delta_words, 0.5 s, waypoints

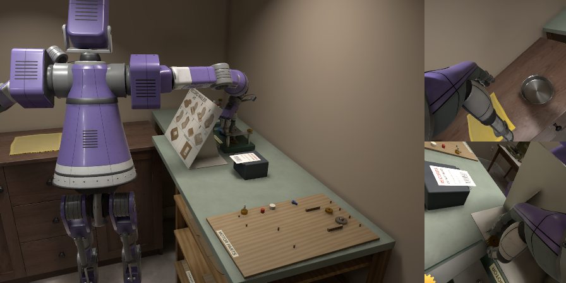R 105 617 1570, 0 100 0, -58 0 -82, 19, tips 15 31 123, 23 66 125, 6 65 124, -10 40 63. L -672 480 1653, 0 100 0, 18 0 -98, 96, tips 15 12 123, 21 -106 124, 4 -106 125, -13 -107 122. Base. Camera 725, 2 39 92, 100 -4 0

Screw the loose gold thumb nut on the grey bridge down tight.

R near 1 cw 18 close 16t501512496i499493498m500494498r500501495 L right 0
